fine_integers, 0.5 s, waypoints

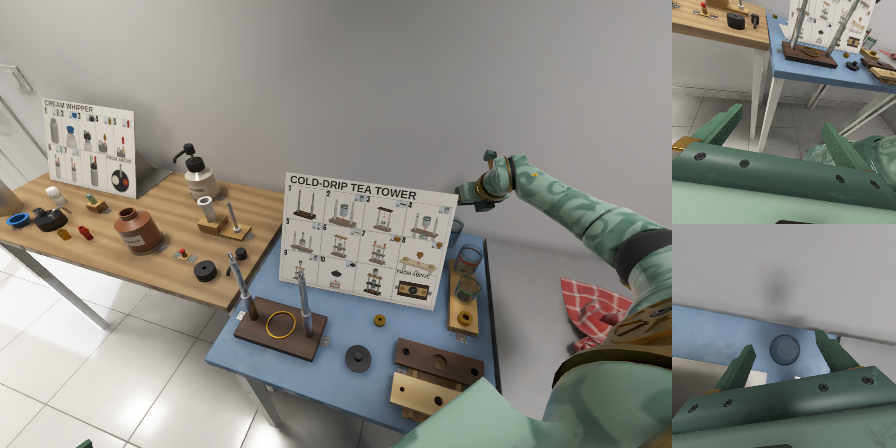R 483 -655 153, 49 -21 -85, -39 -92 0, 84. L 350 266 56, 44 -79 -43, -86 -50 5, 110. Base. Head -29 44. Camera 116 -40 667, 63 -35 -69, -49 -87 0
48256,-65469,15341,28568,-5801,8204,8397,34966,26580,5612,19728,-10995,12161,11000,0,0,0,-5075,7597

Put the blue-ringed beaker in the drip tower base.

49008,-64903,5359,28019,-7695,7634,8397,34957,26584,5602,19718,-10994,12168,11000,17,9,2,-5062,7600
